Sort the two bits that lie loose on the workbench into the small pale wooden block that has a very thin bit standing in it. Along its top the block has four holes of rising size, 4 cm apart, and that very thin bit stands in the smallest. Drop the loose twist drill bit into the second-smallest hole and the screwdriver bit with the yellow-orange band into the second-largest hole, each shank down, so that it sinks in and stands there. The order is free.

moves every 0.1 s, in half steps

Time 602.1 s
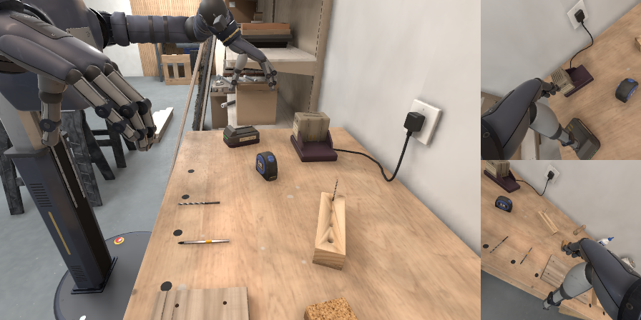C529 R459536320500600500600500505096t515488623i521606624m504606625r487607622l472604602e356495307 L511551438500600500400500495096t515512623i521394624m504394625r487393622l472396602e463516513

hold
Rm500498500
Ri498500500m500481499r500489501l500498501
Ri496500500m500456485r500458494l502476507
Ri495500500m502444462r502436467l506446496
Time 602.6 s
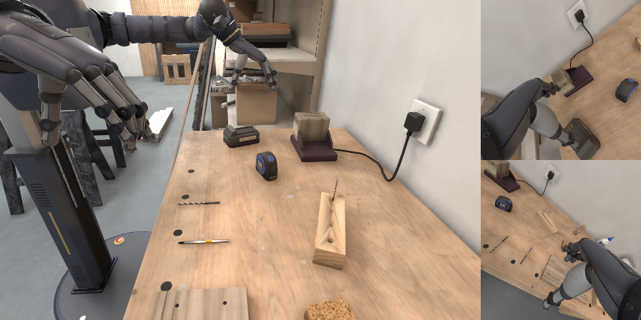C529 R459536320500600500600500505087t515488623i518605624m504574618r487579621l473590608e356495307 L511551438500600500400500495096t515512623i521394624m504394625r487393622l472396602e463516514

Rm502458456r503448447l507438468
Ri498500500m502481468r502475456l504461454
Rl502488462
Rm500499493l500500484
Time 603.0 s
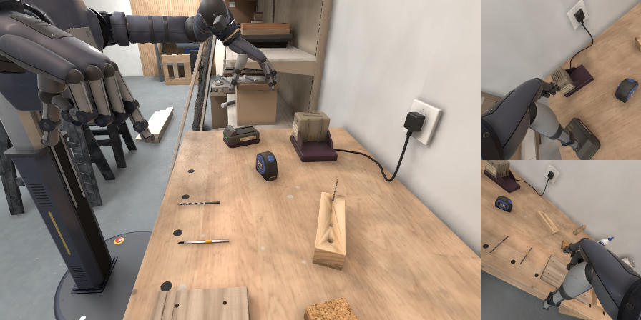C529 R459536320500600500600500505072t515488623i516605624m506543579r490539571l478539563e356495307 L511551438500600500400500495096t515512623i521394624m504394625r487393622l472396602e463516514

Rt500501500i499499500m500500495r500501495l501501494
R501506506500496500500t500509501i499491501 L504502493500502500500
R503514514500488500500t500513501i500489501 L511504483499504497500
R507532529500474500500t500514499i500485496 L524510463499510494500
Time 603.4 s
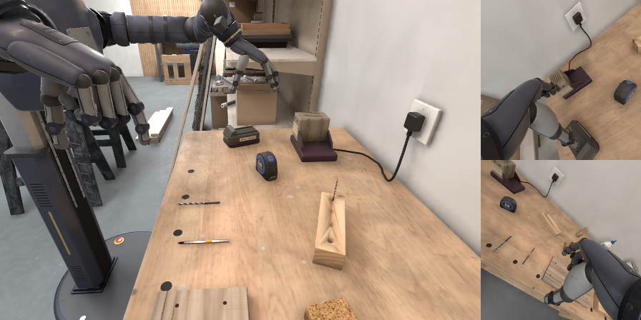C529 R460539322500600500599500512057t515498624i515595625m506544574r490540567l479539559e357495307 L513551435501600500400501497096t515512623i521394624m504394625r487393622l472396602e463516512

R513550546500458500500t500512494i500487491 L539516440500514493500
R513562556500450500500t500513486i501485483 L549518425500518493500
R515564558500448500500t500511484i501489486 L551518421499520490500
R514564559500446500500t501511488i501490492 L550520423498518489500
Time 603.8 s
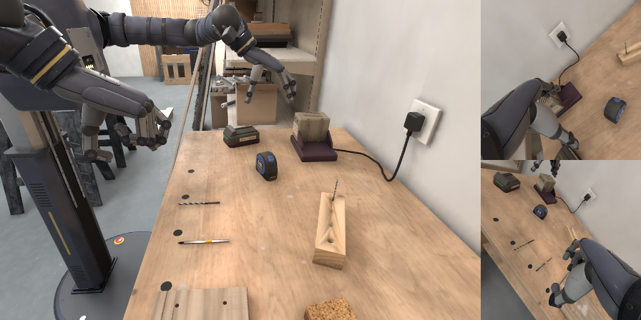C529 R463552334500600500588500548031t516514610i516576608m506544574r490540567l479539559e364500303 L524555419507600499401507511096t515512623i521394624m504394625r487393622l472396602e465518499

R513562561500446500500t501512494i501490498 L549520425498518489500e502500432
R513562561500448500500t501510498i501488500 L545516434498518492500e500482438
R514564559503448499500t501511499i500495500 L538512446498514492500e497486450
R514564559503448499500t501507500i501495500 L525508461497510493500
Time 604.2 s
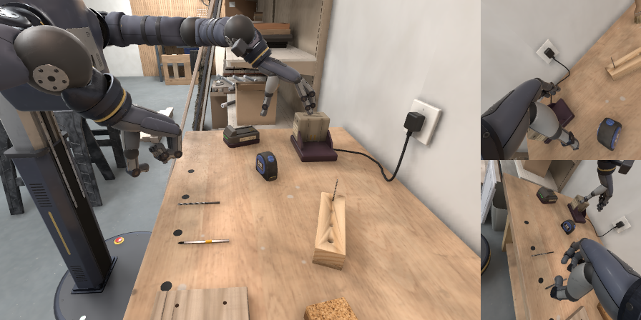C529 R466566347500600500562500578013t517527606i517566608m506543574r490540567l479539559e378506299 L533559406512599497403512522096t515512623i521394624m504394625r487393622l472396602e465517485

R514562559500448500500t500502500i500499499 L516504475499506494500
R513562561500448500500t500498499i502492497m500500499r500500498l500500499 L509502489
R513562561500448500500t500498500i500499500m500500501r500500499l500499500
R512568558500448500500t500501499i500498500m500500501 L500500500
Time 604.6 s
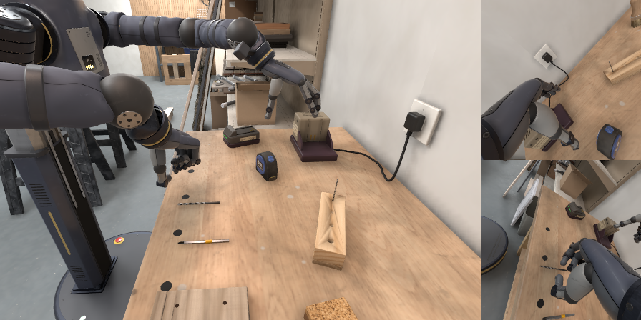C529 R469580360500600500526500596011t517527606i518562607m506543574r490540565l479539559e396514298 L535559403514599497404514524096t515512623i521394624m504394625r487393622l472396602e465517482

R511574553500448500500t501511497i501493497m500500498r500501498l500500499
R509576537501458498500t500503500i499501500m500501500r500500501l500500501
R503570517499472497500t500504499i500497499m500500499r500500499l500501500
R499554504498484499500t500496502i499505503m500500502r500500501l500500501
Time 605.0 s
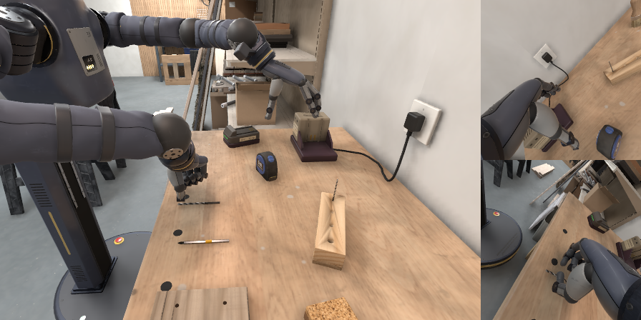C529 R470596367500600500499500600004t517533605i518560606m506544573r490540565l478539559e410523302 L535559403514599497404514524096t515512623i521394624m504394625r487393622l472396602e465517482

R499534502500490500500m500500501
R499518502r500500501
hold
R500500500
hold
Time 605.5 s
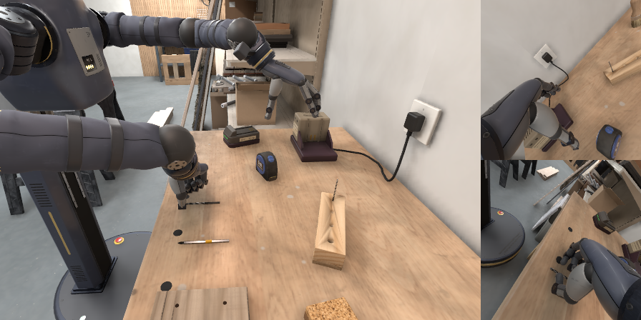C529 R470600367500600500496500600009t517530606i518563608m506544574r490540566l478539560e412526303 L535559403514599497404514524096t515512623i521394624m504394625r487393622l472396602e465517482

hold
R501502498
R502506497
R501510498
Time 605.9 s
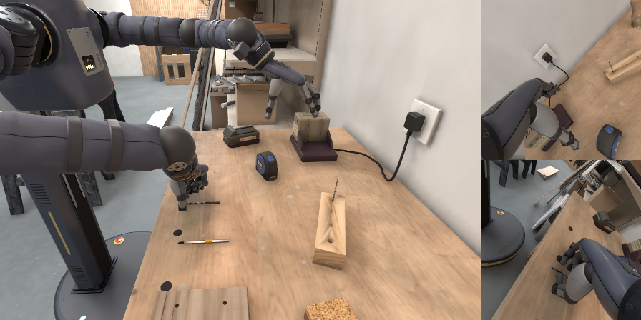C529 R470600366500600500496500600009t518530606i518563608m506544574r490540566l478539560e413526303 L535559403514599497404514524096t515512623i521394624m504394625r487393622l472396602e465517482

R501510498498500499500
R500510500
R500510500
R500512500
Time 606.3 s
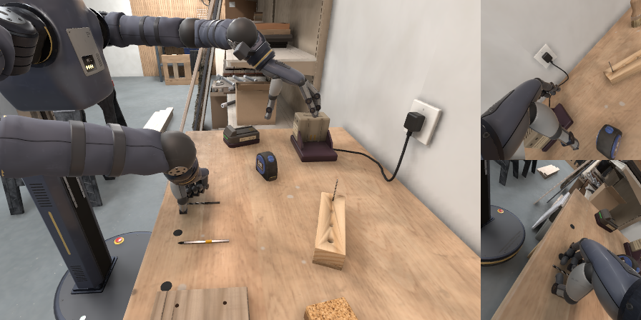C529 R471603366500600500496500600009t518530606i518563608m506544574r490540566l478539560e413526303 L535559403514599497404514524096t515512623i521394624m504394625r487393622l472396602e465517482

R500512500
R498512499
R500500500
Ri499502501
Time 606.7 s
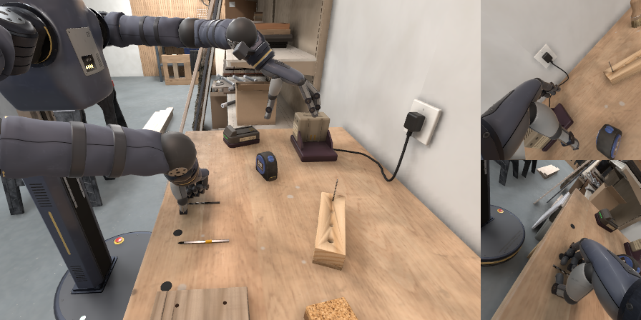C529 R471603367500600500496500600009t517530606i518563608m506544574r490540566l478539560e413527303 L535559403514599497404514524096t515512623i521394624m504394625r487393622l472396602e465517482

Ri499502501
hold
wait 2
R498500499t500505500i500496501
hold
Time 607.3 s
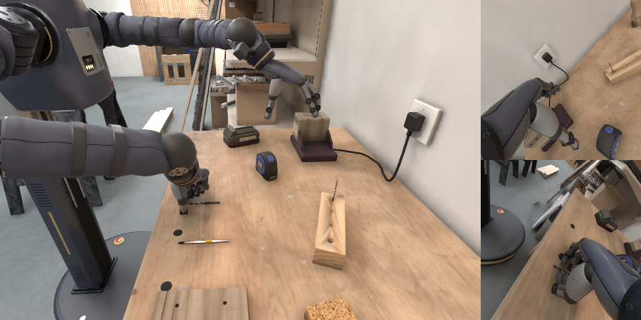C529 R471603366500600500496500600008t518531606i518563608m506544574r490540566l478539560e413527303 L535559403514599497404514524096t515512623i521394624m504394625r487393622l472396602e465517482

Ri501495500
Rt500502500i501495500
Ri501495500
Rt500501500i500495500
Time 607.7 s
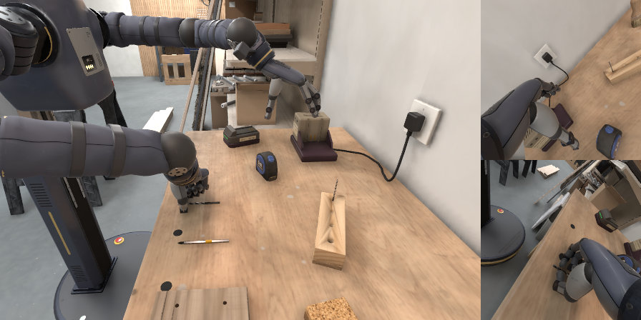C529 R471603366500600500496500600000t518535607i519557608m506544574r490540566l478539560e413527303 L535559403514599497404514524096t515512623i521394624m504394625r487393622l472396602e465517482

Rt500502500i500495500
Rt500503500i500495500
Rt500503500
Rt500503500
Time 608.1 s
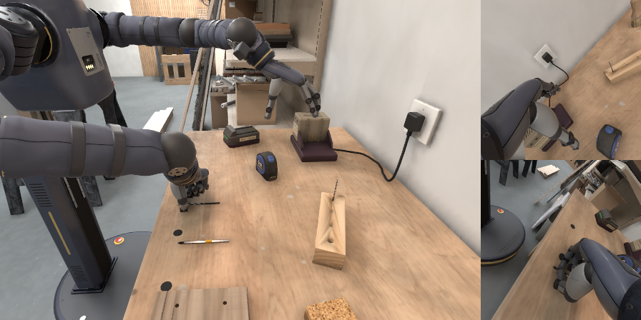C529 R470603366500600500496500600000t518537607i519552608m506544574r490540566l478539560e413527303 L535559403514599497404514524096t515512623i521394624m504394625r487393622l472396602e465517482

Rt500501499i500498499
Rt501504497i501495497m500500498r500500498l501500498
Rt501507495i502493495m500500497r500500497
Rm500500497l501501497
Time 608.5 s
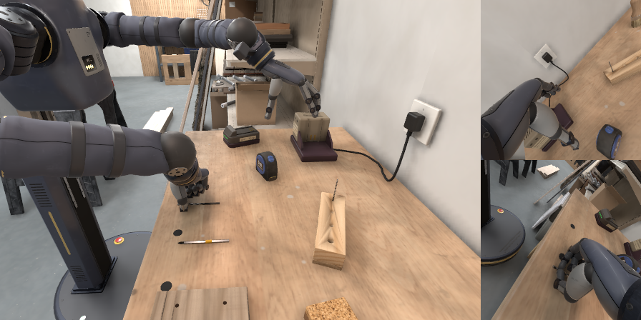C529 R471603366500600500496500600000t518538606i520552608m506544573r490540564l479539558e413527303 L535559403514599497404514524096t515512623i521394624m504394625r487393622l472396602e465517482

Rt500508496i501492495m500500497r500500497
R499496502t501510495i500490494m500500497r500500497l501500498
R499488502t501514492i500486491m500500497l500500498
R502476501502500501500t502515491m500500497r500500497l500500498
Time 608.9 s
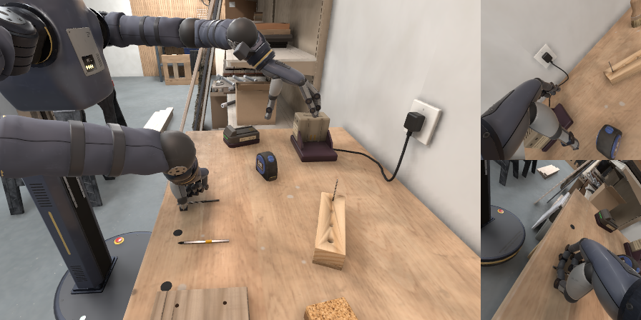C529 R470602366500600500496500600000t517538606i520551608m506544569r490540561l479540555e413526303 L535559403514599497404514524096t515512623i521394624m504394625r487393622l472396602e465517482

R506458499503502502500t503516491i502485489m500500497l500500498
R515448495508508505500m500500497r500501497l500501498
R533448490518518512500m500500497l500501498
R550454485528528519500
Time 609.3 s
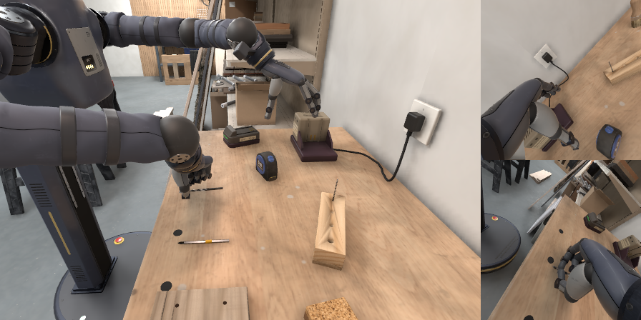C529 R474592366496600507503493600000t517539606i519551608m506544565r490541558l478541553e412524302 L535559403514599497404514524096t515512623i521394624m504394625r487393622l472396602e465517482

R560458482535534523500m500501498r500501498l500501498
R563458481539538525500
R563458481539538525500
R563458481537538524500r499502499
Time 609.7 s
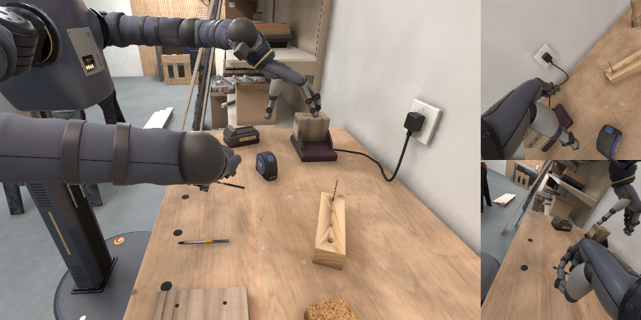C529 R487582363484591537533469589000t517539606i519551608m506545563r490542556l478542551e416527304 L535559403514599497404514524096t515512623i521394624m504394625r487393622l472396602e465517482

R561458480537538524500
R560460482537538524500
R560460482537538524500e512526510
R560460482537538524500e507538512
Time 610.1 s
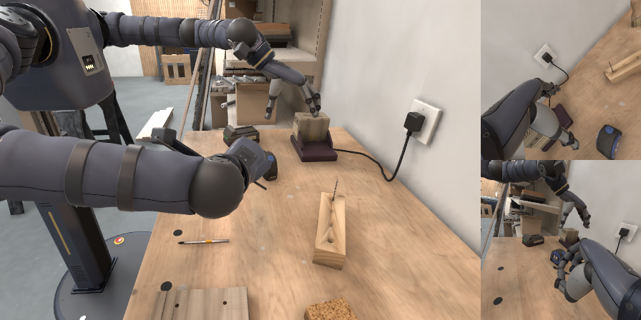C529 R501572359483573566562456565000t517539606i519551608m506545563r490543556l478542551e420532306 L535559403514599497404514524096t515512623i521394624m504394625r487393622l472396602e465517482

R560462482539538525500e503542514
R561468480540538523500e503544517
R566480472538538522500e509550523
R572490466537538524500e515554529
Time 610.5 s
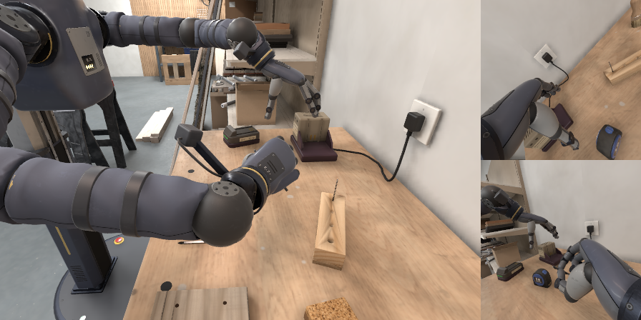C529 R515564355494548587584456530000t517539606i519551608m506545563r490543556l478542551e421542310 L535559403514599497404514524096t515512623i521394624m504394625r487393622l472396602e465517482

R576496464537540524500e519554534
R576498464537540524500e522550536
R573496464539538525500e523546539
R574496467539538525500e523542539
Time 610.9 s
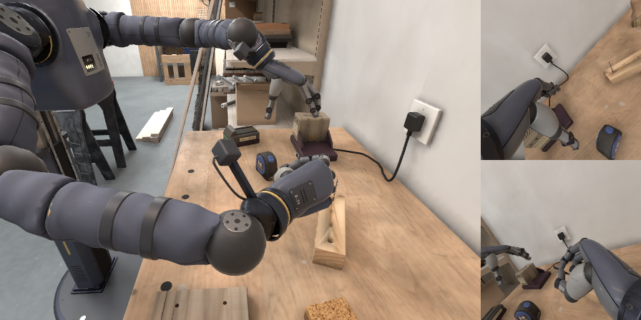C529 R532562347514522597595470493000t517539606i519551608m506545563r490543556l478542551e426552318 L535559403514599497404514524096t515512623i521394624m504394625r487393622l472396602e465517482

R574498472537538524500e521538540
R568500484535538523500e515538539
R552508512528532519500e503538533
R533512534522524514500e492536526
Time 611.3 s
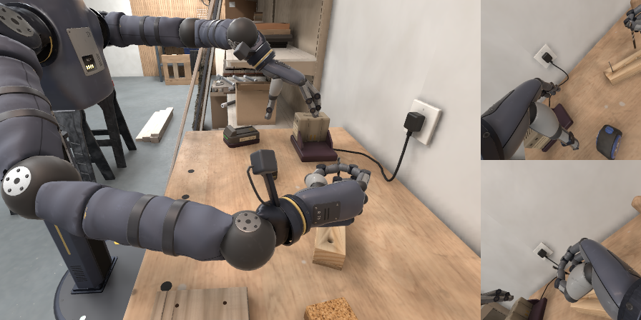C529 R547562344537501593593493463000t517539606i519551608m506545563r490543556l478542551e429561326 L535559403514599497404514524096t515512623i521394624m504394625r487393622l472396602e465517482

R519510534515516510500e491528518
R509504523508510505500e494518513
R502502511
hold
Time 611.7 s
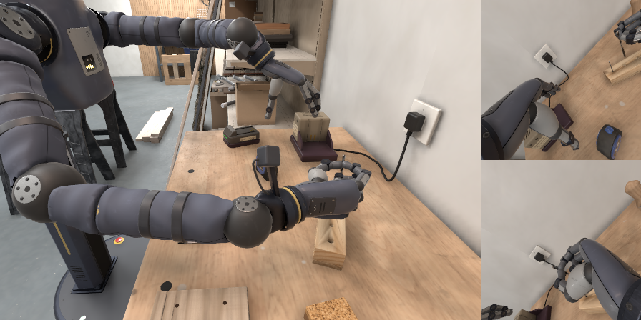C529 R550564349545496589589500455000t517539606i519551608m506545563r490543556l478542551e428565329 L535559403514599497404514524096t515512623i521394624m504394625r487393622l472396602e465517482

hold
R501504503
R502512504
R503520507501500503500
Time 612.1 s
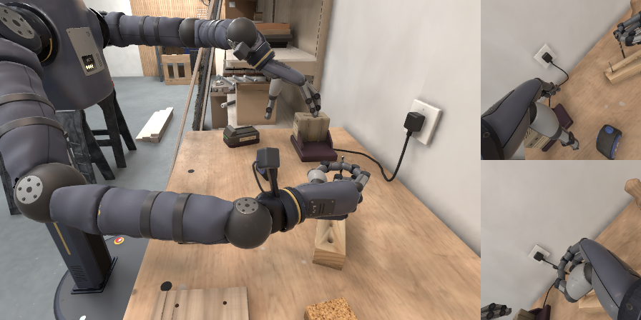C529 R550565349545496589589500455000t517539606i519551608m506545563r490543556l478542551e428566330 L535559403514599497404514524096t515512623i521394624m504394625r487393622l472396602e465517482

R502524508502500504500t504515491m500500499
R501520506
R499512504
R501504503
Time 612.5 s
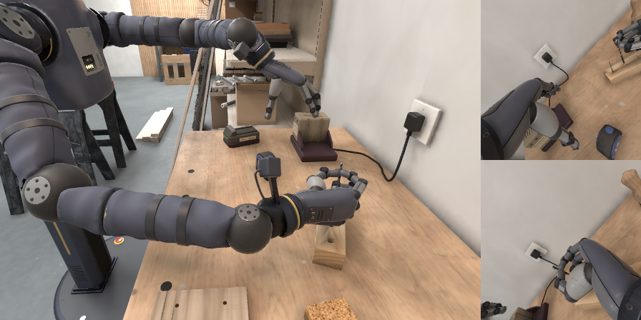C529 R550569350545496589589502455000t517539606i519551608m506545562r490543556l478542551e429567332 L535559403514599497404514524096t515512623i521394624m504394625r487393622l472396602e465517482

R500502500
hold
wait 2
R499502502
R499506502
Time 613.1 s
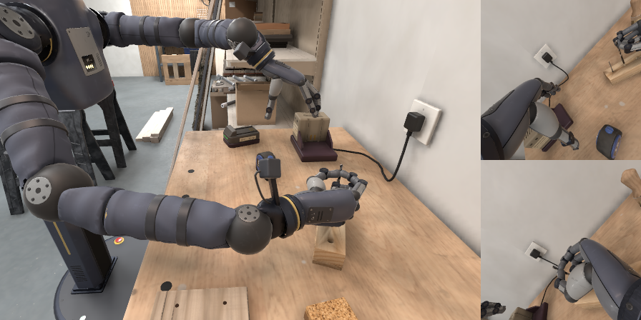C529 R550570350545496589589502455000t517539606i519551608m506545562r490543556l478542551e429567332 L535559403514599497404514524096t515512623i521394624m504394625r487393622l472396602e465517482

R499508502
R500510500
R500510500
R500510500
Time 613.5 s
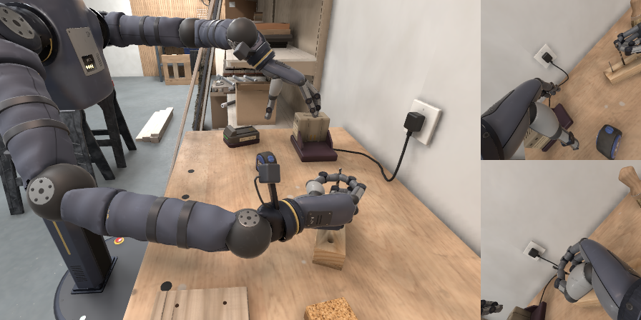C529 R550572350545496589589502455000t517539606i519551608m506545562r490543556l478542551e429568334 L535559403514599497404514524096t515512623i521394624m504394625r487393622l472396602e465517482

R499510502
R499510502
R500510500
R500510500
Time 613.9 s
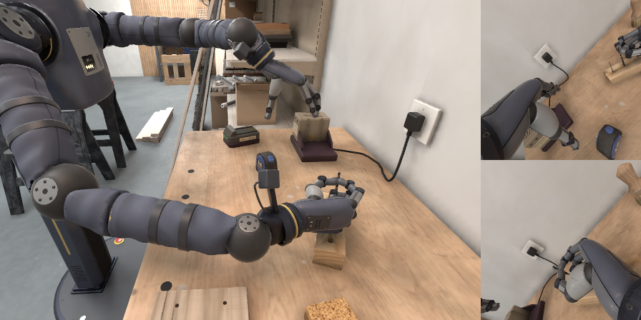C529 R550574350545496589589502455000t517539606i519551608m506545562r490543556l478542551e430569335 L535559403514599497404514524096t515512623i521394624m504394625r487393622l472396602e465517482

Rt505515491
hold
hold
R500500500t502508496i501492495
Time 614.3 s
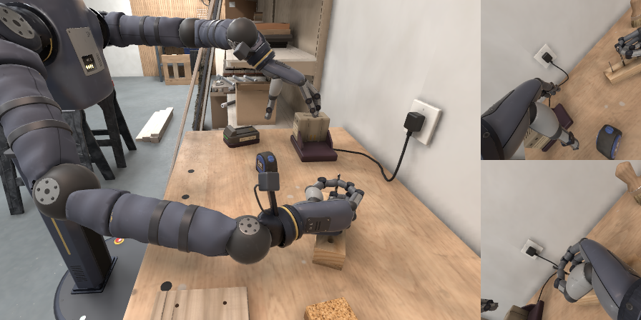C529 R550575350545496589589502455000t517539606i519551608m506545562r490543556l478542551e430569335 L535559403514599497404514524096t515512623i521394624m504394625r487393622l472396602e465517482

Rt499500500i500499500
Rt499498500i499501500
Rt499497500i499503500
Rt500496500i499504500
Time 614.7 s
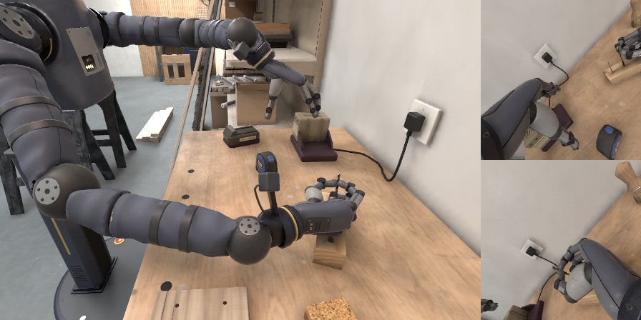C529 R550575350545496589589502455000t517537606i519552608m506545562r490543556l478542551e430569335 L535559403514599497404514524096t515512623i521394624m504394625r487393622l472396602e465517482

Rt500492500i499510500m500499503r500499502l500499501
Rt500493501i498511500m500499507r501497503l501497503
Rt501496500i499508499m500498507r500499505l500499504
Rm500499507r500499503l501499503
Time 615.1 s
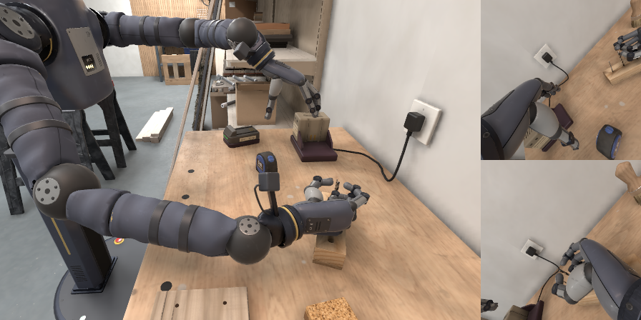C529 R550575350545496589589502455009t517530607i518563608m506543568r490541559l478539554e430569335 L535559403514599497404514524096t515512623i521394624m504394625r487393622l472396602e465517482

Rm500500505r500501505l500501504
Rm500501504r500499505l501499504
Rr500499505l501499504
hold
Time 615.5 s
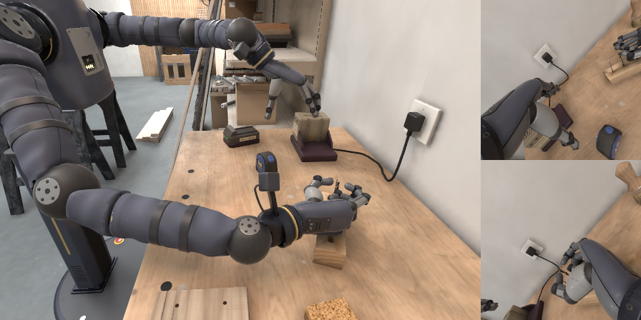C529 R550575350545496589589502455009t518530606i518564608m506543573r490540565l479539558e430569335 L535559403514599497404514524096t515512623i521394624m504394625r487393622l472396602e465517482

hold
R496494495
R491482485
R484464466493494496500
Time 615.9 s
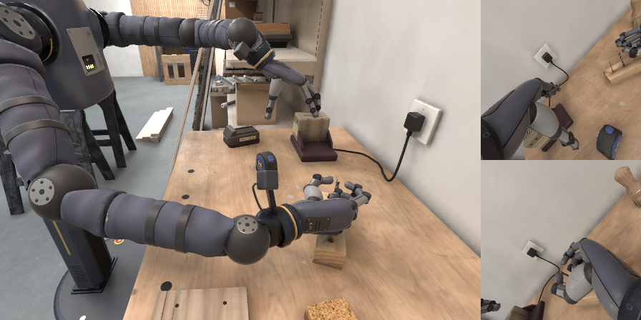C529 R549573348545496589590502455009t518530606i518564608m506544574r490540566l479539559e429568334 L535559403514599497404514524096t515512623i521394624m504394625r487393622l472396602e465517482

R476444446482482488500
R471442443472470481500
R463460454467466478500
R455484473466464475500
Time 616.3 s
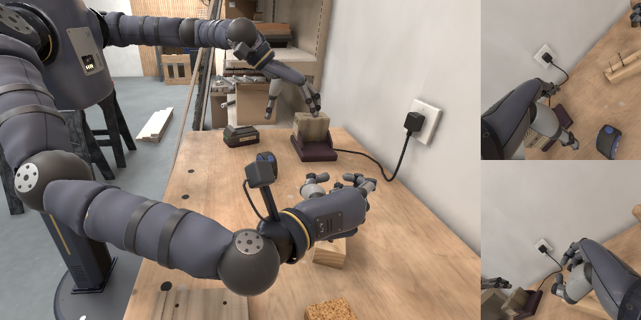C529 R541563337525512596596481477009t518530606i518564608m506544574r490540566l479539559e433558328 L535559403514599497404514524096t515512623i521394624m504394625r487393622l472396602e465517482

R446504488463462476500
R441516499463462476500
R438520500465464477500
R437520502465464477500
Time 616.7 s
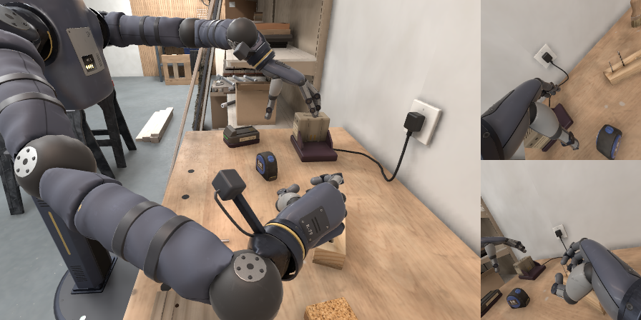C529 R528568336503535594592462511009t518530606i518564608m506544574r490540566l479539559e437552326 L535559403514599497404514524096t515512623i521394624m504394625r487393622l472396602e465517482

R437520504463462476500
R437522504463462476500e492484483
R437522504465464477500e481490478
R436522506465464477500e473498475
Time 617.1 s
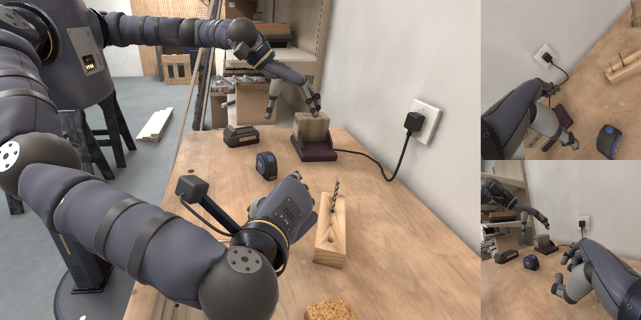C529 R513573336488560579577455546009t518530606i518564608m506544574r490540566l479539559e435549322 L535559403514599497404514524096t515512623i521394624m504394625r487393622l472396602e465517482

R436520506466462475500e466498475
R435522505465464477500
R435522505463464476500
R435520505465464477500
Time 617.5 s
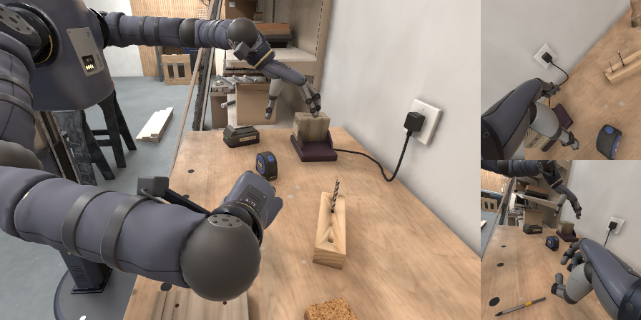C529 R499579336482581555551460576009t518530606i518564608m506544574r490540566l479539559e426549316 L535559403514599497404514524096t515512623i521394624m504394625r487393622l472396602e465517482

R435520505465464477500
R435522508465464477500
R433522507465464477500
R433528507466464475500
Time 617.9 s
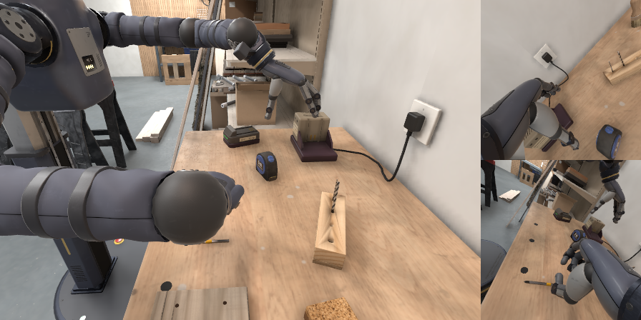C529 R485585337487596526522477595009t518530606i518564608m506544574r490540566l479539559e413545308 L535559403514599497404514524096t515512623i521394624m504394625r487393622l472396602e465517482

R438534507466464475500
R453546505470468480500
R478558505477476485500
R495556504483484489500
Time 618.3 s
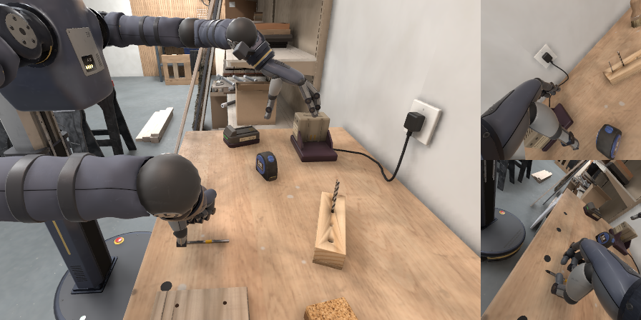C529 R477596337498600504499496600009t518530606i518564608m506544574r490540566l479539559e405541305 L535559403514599497404514524096t515512623i521394624m504394625r487393622l472396602e465517482

R501540503490490493500
R499522502495494497500
hold
hold
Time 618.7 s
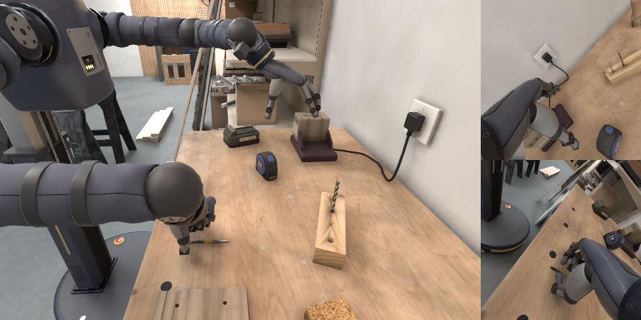C529 R477600337500600500495500600009t518530606i518564608m506544574r490540566l479539559e405543305 L535559403514599497404514524096t515512623i521394624m504394625r487393622l472396602e465517482

hold
hold
R501502498
R502506497
R501510498
